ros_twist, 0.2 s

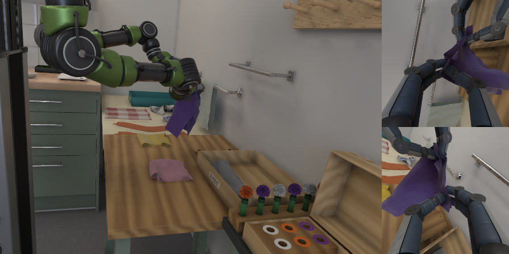R 493 159 272, 60 78 -16, 66 -37 65, 0, tips 0 -5 143, 12 7 145, -12 7 145. L 477 236 315, 86 -36 -35, -42 -14 -89, 0, tips 0 5 143, 12 -7 145, -12 -6 145. Camera 199 -919 455, 25 93 -28, 97 -23 10

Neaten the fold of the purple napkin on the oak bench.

right_twist: {linear: {x: -0.022, y: -0.012, z: 0.018}, angular: {x: -0.44, y: -0.13, z: -0.09}}
right_gripper: {position: 0.000}
right_thumb: {thumb_x: 0.000, thumb_y: 0.000, thumb_z: 0.000}
right_index: {index_x: 0.000, index_y: 0.000, index_z: 0.000}
right_middle: {middle_x: 0.000, middle_y: 0.000, middle_z: 0.000}
left_twist: {linear: {x: -0.009, y: 0.011, z: -0.011}, angular: {x: -0.02, y: -0.05, z: -0.25}}
left_gripper: {position: 0.000}
left_thumb: {thumb_x: 0.000, thumb_y: 0.000, thumb_z: 0.000}
left_index: {index_x: 0.000, index_y: 0.000, index_z: 0.000}
left_middle: {middle_x: 0.000, middle_y: 0.000, middle_z: 0.000}
